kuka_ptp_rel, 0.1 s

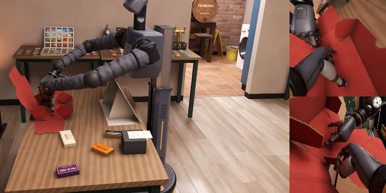R joints 61 52 -83 93 70 -26 -41, 607 -198 66, 51 -10 -86, 26 96 5, 0, tips 18 38 106, 19 52 108, 7 45 63, -10 41 57, -22 41 52. L joints 68 6 -93 54 103 -46 -51, 567 -84 12, 1 0 -100, -6 100 0, 75, tips 15 15 121, 16 -107 123, 6 -44 74, -10 -41 66, -21 -39 60. Torso joints 682. Base. Camera 678 1772 790, -34 -87 -35, -94 34 5

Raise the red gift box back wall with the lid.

R: PTP_REL {A1 -2.17, A2 0.15, A3 0.76, A4 1.06, A5 -5.42, A6 0.48, A7 3.77}
L: PTP_REL {A1 -0.05, A2 -0.11, A3 0.08, A4 -0.28, A5 0.10, A6 -0.09, A7 -0.22}
L: GRIP(60.7)
